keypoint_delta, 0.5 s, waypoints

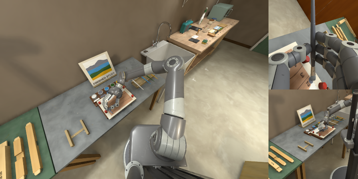R -203 650 293, -42 38 -83, -76 -64 9, 5, tips 0 -15 174, 30 11 177, 0 13 178, -30 15 178. Base. Camera 778, 0 81 58, 100 0 0

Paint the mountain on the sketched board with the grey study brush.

R543501543495497500503504499t500538477i500480491m500477489r500474487 B500500500
